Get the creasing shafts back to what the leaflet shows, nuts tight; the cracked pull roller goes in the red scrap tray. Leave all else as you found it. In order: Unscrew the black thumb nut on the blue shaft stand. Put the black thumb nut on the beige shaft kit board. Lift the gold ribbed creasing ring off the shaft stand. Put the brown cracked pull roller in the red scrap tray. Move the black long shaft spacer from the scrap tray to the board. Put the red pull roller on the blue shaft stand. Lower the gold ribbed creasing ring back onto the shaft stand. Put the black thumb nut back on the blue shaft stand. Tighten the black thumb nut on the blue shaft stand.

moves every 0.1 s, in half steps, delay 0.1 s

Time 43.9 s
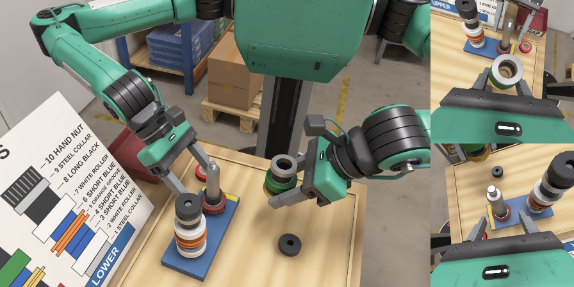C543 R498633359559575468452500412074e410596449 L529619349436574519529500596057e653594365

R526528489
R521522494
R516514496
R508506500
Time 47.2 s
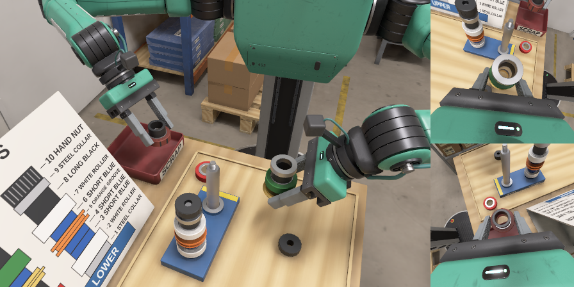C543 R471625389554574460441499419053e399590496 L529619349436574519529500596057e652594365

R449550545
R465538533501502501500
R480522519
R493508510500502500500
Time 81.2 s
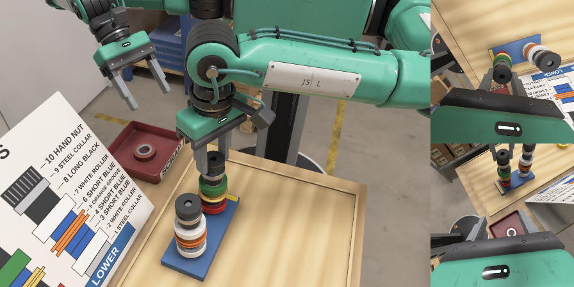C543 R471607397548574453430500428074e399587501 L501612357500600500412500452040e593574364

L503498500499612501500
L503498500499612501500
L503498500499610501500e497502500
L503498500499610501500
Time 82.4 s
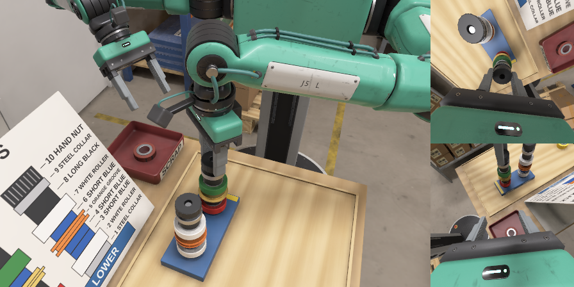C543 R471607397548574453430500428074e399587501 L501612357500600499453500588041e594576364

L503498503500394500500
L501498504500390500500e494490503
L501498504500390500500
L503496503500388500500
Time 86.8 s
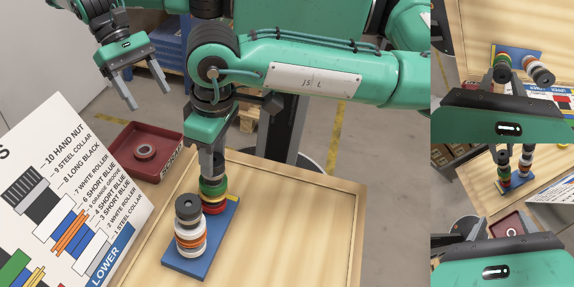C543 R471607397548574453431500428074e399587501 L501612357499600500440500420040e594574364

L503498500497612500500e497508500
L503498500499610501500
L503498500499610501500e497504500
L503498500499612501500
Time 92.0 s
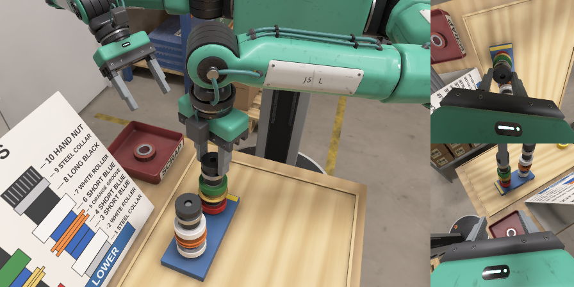C543 R471607397548574453430500428074e399587501 L501612357499600500558500418040e594572364

L504498502499612501500e497504500
L504498502499610501500
L504498502499610499500
L504498502499612499500
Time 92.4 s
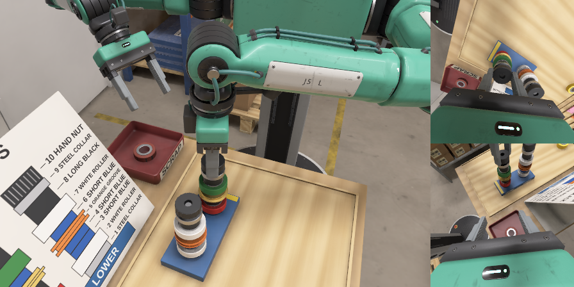C543 R471607397548574453430500428074e399587501 L501612357499600500478500402040e594573364

L504498502500612500500e497506500
L504498502500612500500
L503498500499612501500
L503498500499610501500e497506500
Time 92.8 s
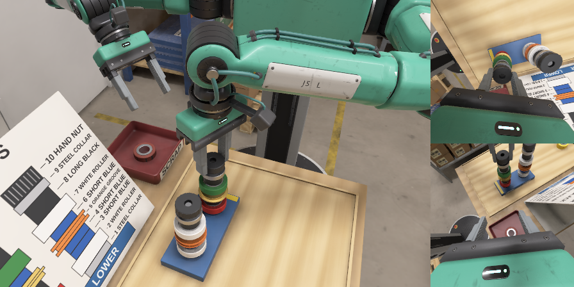C543 R471607397548574453430500428074e399587501 L501613357500600500412500452040e594575364

L503498500499610501500
L503498500499610501500
L503498500499612501500e497504500
L503498500499610501500
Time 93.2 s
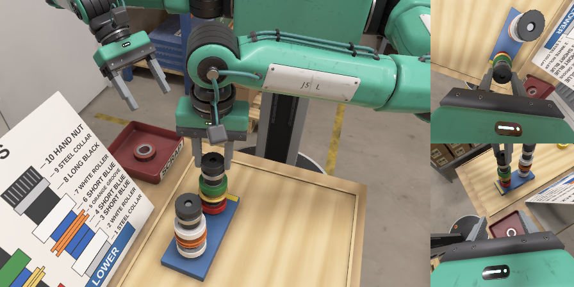C543 R471607397548574453430500428074e399586501 L501613358500600500405500532040e593576363

L503498500499606501500
L503498500499598501500e497504500
L503498500500560500500
L501498501500522500500
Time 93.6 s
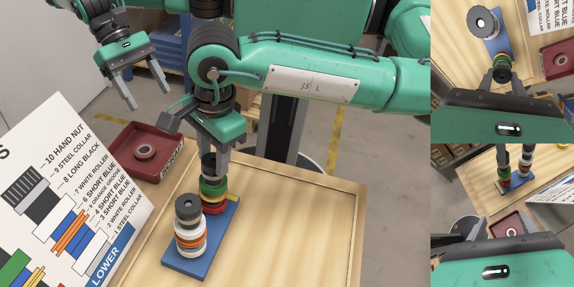C543 R471607397548574453430500428074e399586501 L502613357500600500452500588040e593576363

hold
hold
L501498501499464501514
L501498501499428501513
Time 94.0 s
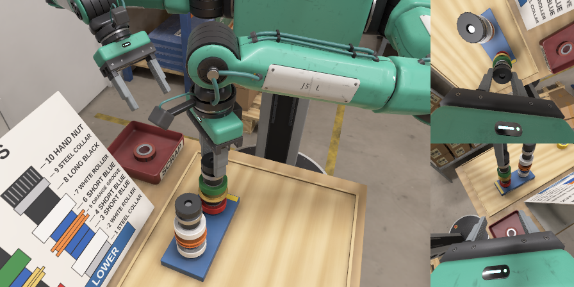C543 R471607397548574453431500428074e399586501 L502613357500600500453500588041e593576363

L503498500500406500500e499496501
L503498500501394501500
L504498502500390500500e499496501
L503498503500390500500
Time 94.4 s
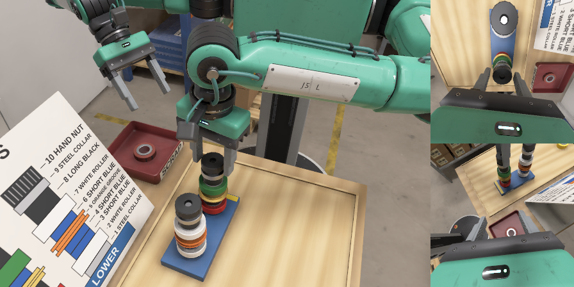C543 R471607397548574453430500428074e399587501 L501613357499600500406499534053e594576363

L501496501500388500500e497492503
L501498501500390500500
L503498503500388500500
L503498503500388500500e501494501
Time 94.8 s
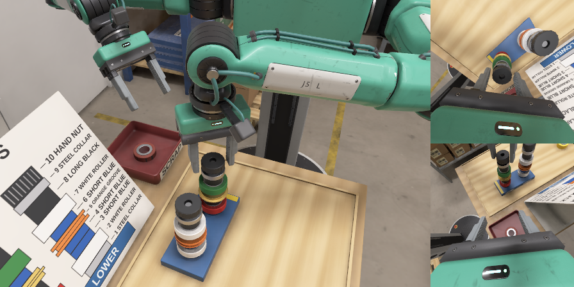C543 R471607397548574453430500428074e399587501 L501613357500600500411500453053e593575364

L504498502499388501500
L504498502499390501500
L501498501501390501500e499496501
L501498501501390501500
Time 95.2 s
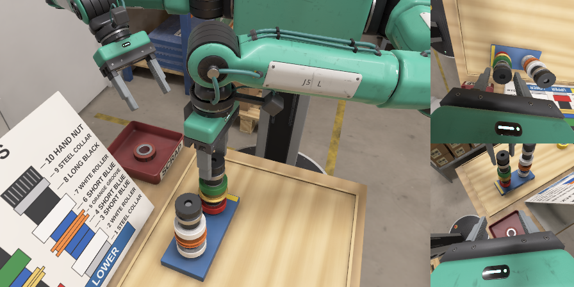C543 R471607397548574453430500428074e399587501 L501613357499600499476499403053e594573364

L503498503500390500500
L504498502500390500500e497490503
L503498500501390501500
L503496500501390501500
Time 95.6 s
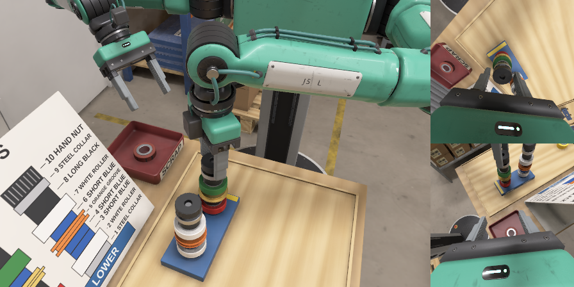C543 R471607397548574453430500428074e399587501 L501613357500600499556499417053e594571364

L503498503500388500500e499496501
L503498503500390500500
L503498503500390500500e497490503
L501500501501392501500
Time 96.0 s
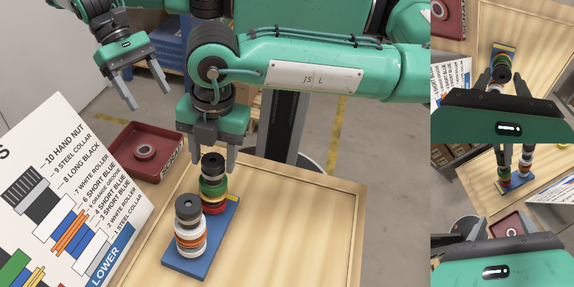C543 R471607397548574453430500428074e399587501 L501613357500600500599500486053e594569364

L501498501499400501500
L504498502500418500500e497488503
L504496502500450500500
L503496500499490501477
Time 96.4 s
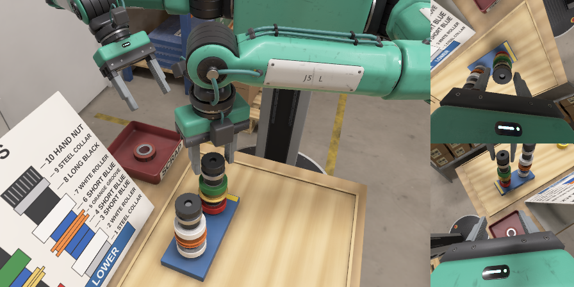C543 R471607397548574453430500428074e399587501 L501613357500600500586500551053e595567365

L501498501499538501500
L501500501500578500500
L503500503500602500500
L503500503500610500500e496512498
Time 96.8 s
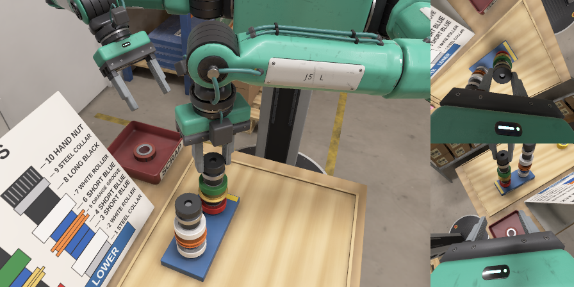C543 R471607397548574453430500428074e399587501 L501612357499600499598501517040e595569364

L503500503500612500500
L503500503500612500500
L504500502499612499500e494508500
L504500502499610499500
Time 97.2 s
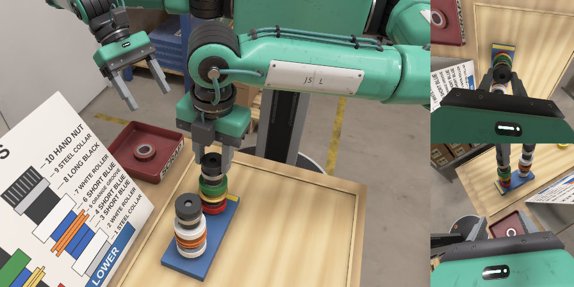C543 R471607397548574453430500428074e399587501 L501612357499600499578500438040e595571364

L504500502499610499500
L504500502499610499500e493504501
L504500502499612499500
L504500502499610499500
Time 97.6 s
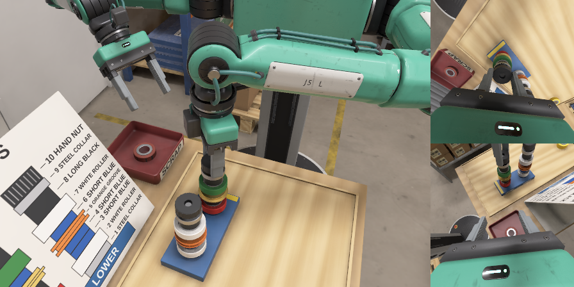C543 R471607397548574453430500428074e399587501 L501613357499600500507500400040e594573364

L504500502499612499500
L504500502497610500500e494504500
L504500502497606500500
L503500500497594500500
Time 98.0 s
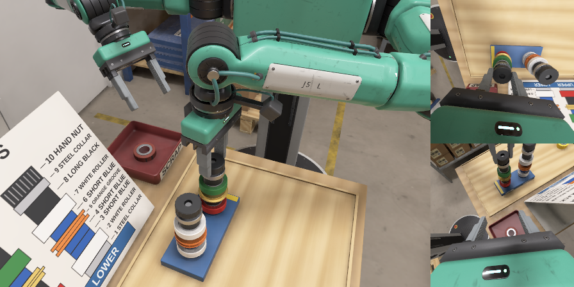C543 R471607397548574453430500428074e399587501 L501613357499600500431500427040e594574364

L503500500497558500500
hold
hold
L503500500499500501500
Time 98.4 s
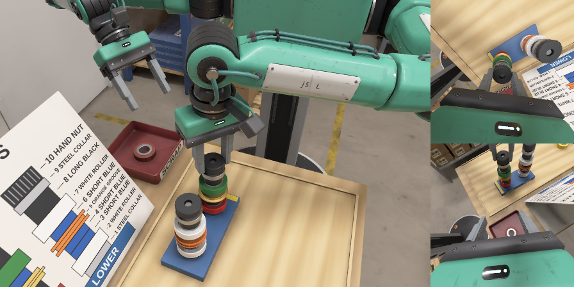C543 R471607397548574453430500428074e399587501 L501613357500600500411500455040e593575364

L503500500499502501500
L503500500499508501500
L503500500499516501500
L503500500499524501500
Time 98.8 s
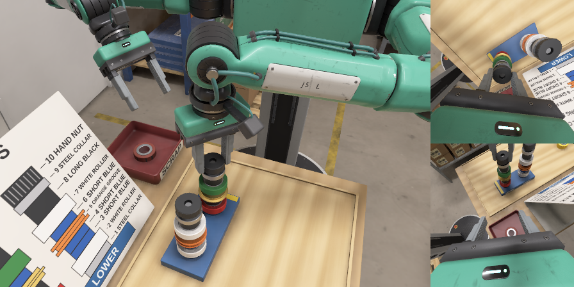C543 R471607397548574453430500428074e399587501 L501613357500600500408500461040e593575364

L503500500499532501500e499494501
L503500500499536501500
L503500500500536500500
L503498500500536500500
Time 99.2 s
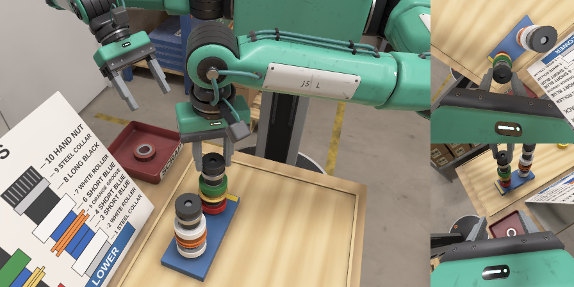C543 R471607397548574453430500428074e399587501 L501613357500600500401500486040e593575364

L503498500499538501500
L503498500499538501500
L503498500500536500500
L503498500500536500500
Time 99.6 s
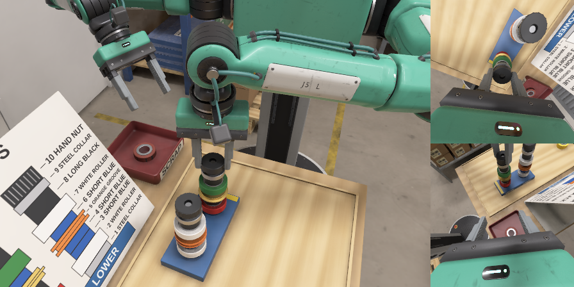C543 R471607397548574453430500428074e399587501 L501613357500600499401500513040e593576364

L503498503500538500500
L503498503500540500500
L503498503500538500500
L503498503500528500500e499494501
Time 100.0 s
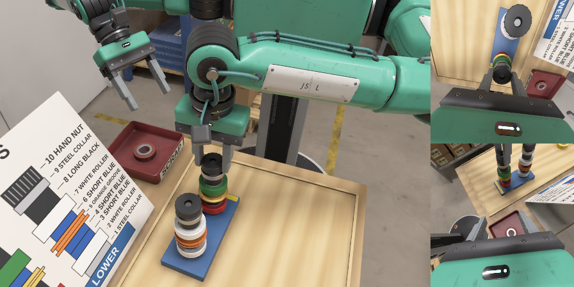C543 R471607397548574453430500428074e399587501 L501613357500600499408500540040e593576364

L503498503500518500500
L503498503500498500500
hold
hold
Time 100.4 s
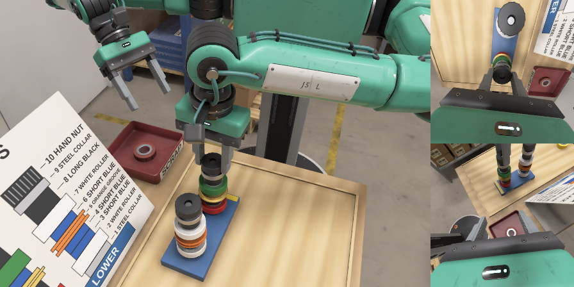C543 R471607397548574453430500428074e399587501 L501613357500600499410500543040e593575364

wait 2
L501498501500504500500
L501498501500512500500
L501498501500520500500
L503498503500522500500
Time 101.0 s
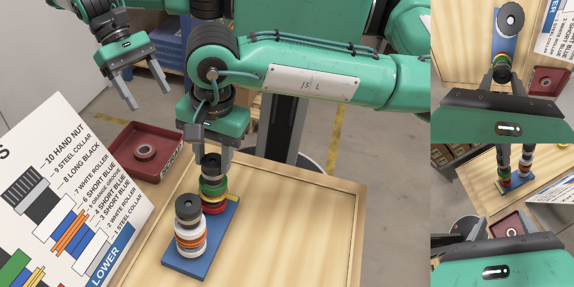C543 R471607397548574453431500428074e399587501 L501613357500600499411500546040e593575364

L503498503
hold
L503498503500506500500
hold
L501498501500506500520
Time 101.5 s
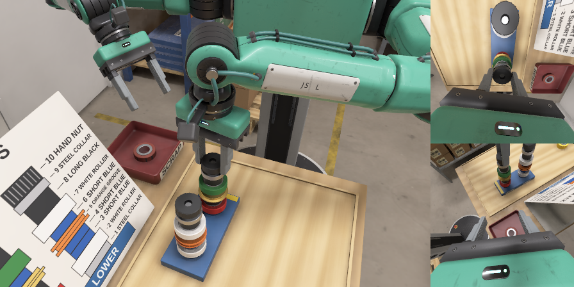C543 R471607397548574453430500428074e399587501 L501613357500600499414500552040e593576364

hold
hold
L504498502
L504496502
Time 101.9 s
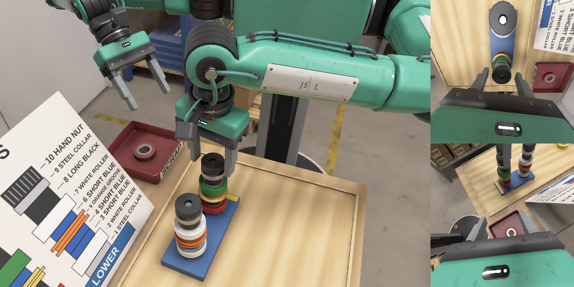C543 R471607397548574453430500428074e399587501 L501613357500600499416500554060e593576364

L504488502
L503476500
L501458501
L503438503e493458510
